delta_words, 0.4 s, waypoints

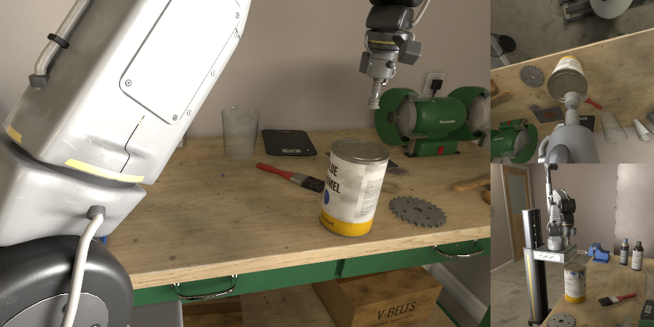R 235 164 570, 0 100 0, -97 0 -23, 40. Base. Camera 1357, 2 45 89, 100 -4 0

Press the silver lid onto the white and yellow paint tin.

done
